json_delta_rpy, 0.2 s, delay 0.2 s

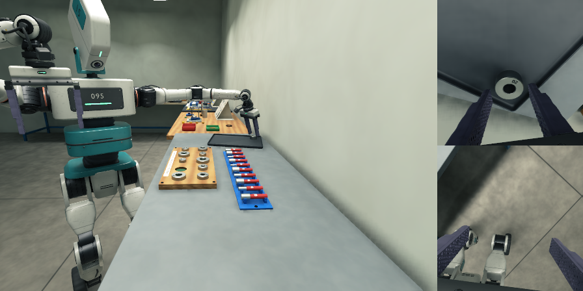R 420 -160 226, 0 0 -100, 0 -100 0, 128. L 227 859 42, 0 34 -94, -100 0 0, 58. Base. Camera 1215 -134 367, -78 56 -29, 58 81 2

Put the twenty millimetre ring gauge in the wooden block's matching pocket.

{"left": {"position": {"x": -0.7, "y": -0.1, "z": -1.6}}}
